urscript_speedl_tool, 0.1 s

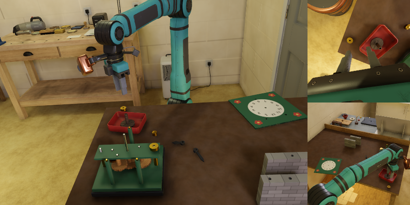R -173 433 851, 1 100 0, 59 -1 -81, 40. Base. Camera 1453, -5 51 86, 99 10 0

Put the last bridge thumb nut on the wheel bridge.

speedl(in_tool([0.028, -0.050, 0.182, 0.05, 0.00, -1.00]), a=5)
rq_move(162)
set_base([0.000, 0.000, 0.00])
